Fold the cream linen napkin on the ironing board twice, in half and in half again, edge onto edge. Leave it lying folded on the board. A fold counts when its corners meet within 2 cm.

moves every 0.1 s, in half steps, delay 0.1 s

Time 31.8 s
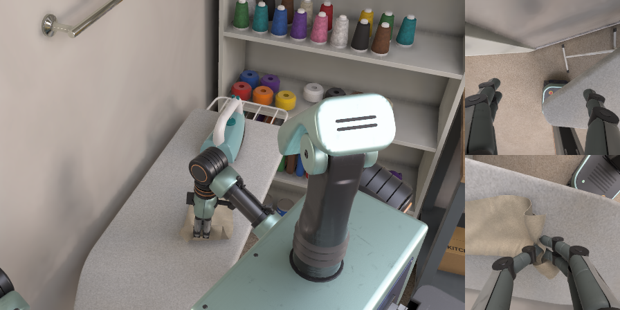C540 R487752478490599505494504400000t500493646i512505647m488505647e552724431 L397750385500600500563500578126t500575645i512426647m488426647e456717337

R512450564500510510500
R512476576496512499500
R513504579492512490500
R511532572489512483500
R509552561492512480500
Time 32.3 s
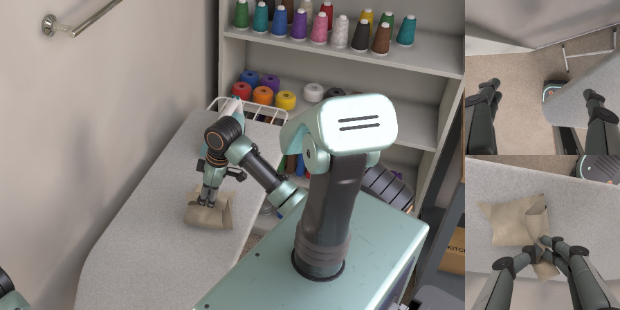C540 R490743495483598505486502401000t500493646i512505647m488505647e557715448 L397750385500600500563500578126t500575645i512426647m488426647e455717337

R508560547496510481500
R507560534499506485500
R503548521500502492500
R504532511501502496500
R503516505
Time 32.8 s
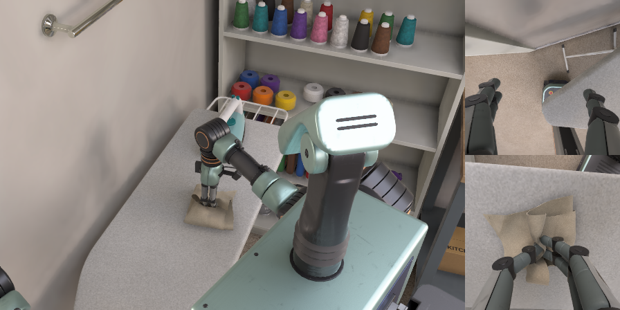C540 R492758509499600499477499403000t500493646i512505647m488505647e547711452 L397750385500600500563500578126t500575645i512426647m488426647e456718337

R502504498502500500500
hold
hold
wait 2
Rt500512494i500491496m500491496
Rt500499498i500504499m500504499
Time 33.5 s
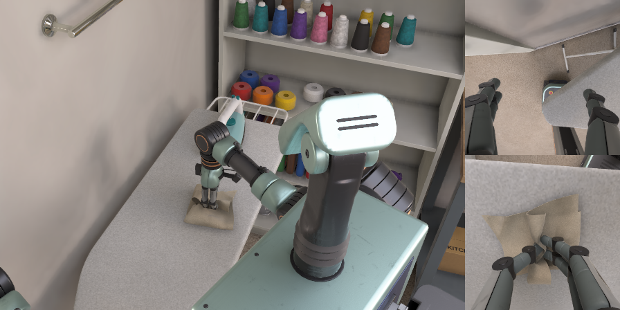C540 R492761510500600500477500403000t500493646i512505647m488505647e547711452 L397750385500600500563500578126t500575645i512426647m488426647e456717337

Rt500484500i500517500m500517500
Rt500479500i500521500m500520500
Rt500481501i500520501m500520501
R500498498t500490500i500511500m500511500
Rt500497500
